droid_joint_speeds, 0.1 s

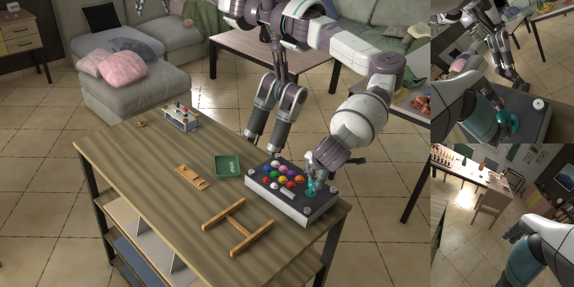R joints 116 98 -63 138 -97 99 -119, 419 -459 1312, -1 0 -100, 90 -44 -1, 119, tips 21 -14 152, 30 130 154, 6 130 155. L joints 104 77 -99 69 121 -104 -132, 529 680 1007, 0 0 -100, 57 82 0, 14, tips 23 -35 153, 23 -83 154, 8 -55 79. Torso joints 518. Base. Camera 1390 1165 1862, -52 -61 -60, -76 65 0

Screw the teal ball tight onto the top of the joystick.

[0.00, 0.00, 0.00, 0.00, 0.00, 0.00, 0.00, 0.00, 0.000, 0.000, 0.000, 0.000, 0.000, 0.000, 0.000, 0.000, 0.000, 0.00, 0.00, 0.00, 0.00, 0.00, 0.00, 0.00, 1.00, 0.000, 0.000, 0.000, 0.000, 0.000, 0.000, 0.000, 0.000, 0.000, 0.000, 0.000, 0.000, 0.00]
